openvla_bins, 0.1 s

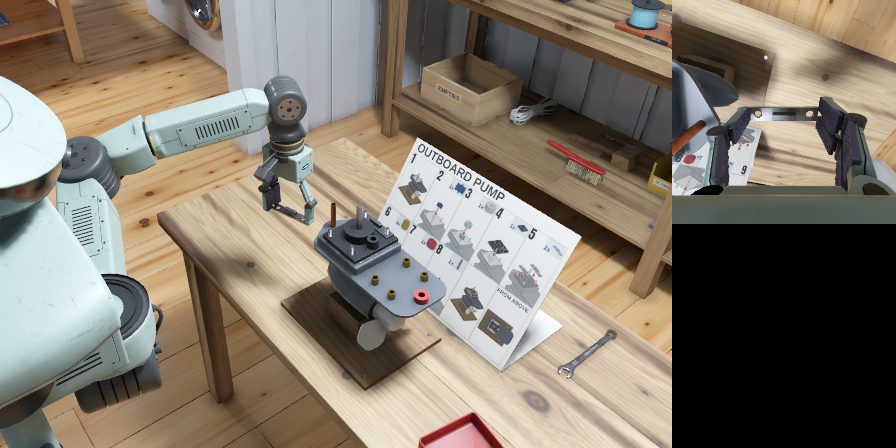R -92 -29 1311, -1 77 63, -81 -37 45, 84. Base. Camera 1008, 0 -78 -63

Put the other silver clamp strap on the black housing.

133 124 108 128 133 133 161 128 128 128
